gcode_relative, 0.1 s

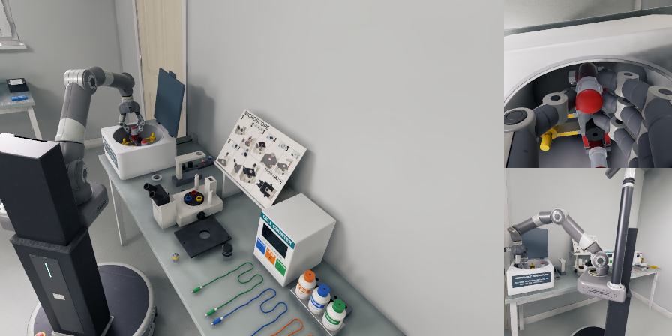R 701 50 954, -5 -10 -99, 57 -82 5, 25, tips 0 -24 176, 30 19 177, 0 24 179, -30 19 178. Base. Camera -810 -751 1844, 83 4 -56, 13 -98 12

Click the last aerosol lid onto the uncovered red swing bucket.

G91 G1 X-1.5 Y0.3 Z0.3 A0.1 B-2.3 C0.2 S10.2
